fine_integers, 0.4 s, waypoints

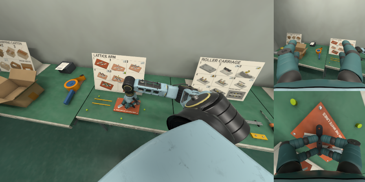R 412 -229 36, 0 0 -100, -4 100 0, 4, tips 19 -10 109, 19 10 109, -19 10 109, -19 -10 109. L 377 376 540, 84 -55 -7, -55 -84 -1, 112, tips 19 66 131, 19 -66 131, -19 -66 131, -19 66 131. Base. Head -38 51. Camera 112 -46 628, 49 -39 -78, -62 -78 0
41247,-22914,3644,-662,31406,27,400,1857,-993,10879,1857,1027,10891,-1857,1025,10883,-1857,-996,10890,37666,37558,53988,19670,-5977,18388,11170,1857,6612,13103,1857,-6616,13100,-1857,-6616,13100,-1857,6615,13100,0,0,0,-6702,8924

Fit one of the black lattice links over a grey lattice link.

41218,-22895,2380,-666,31405,29,48,1857,-681,10728,1857,555,10598,-1857,626,10587,-1857,-585,10627,37654,37549,53994,19667,-5986,18400,11170,1857,6612,13103,1857,-6616,13100,-1857,-6616,13100,-1857,6616,13100,-3,0,1,-6694,8926
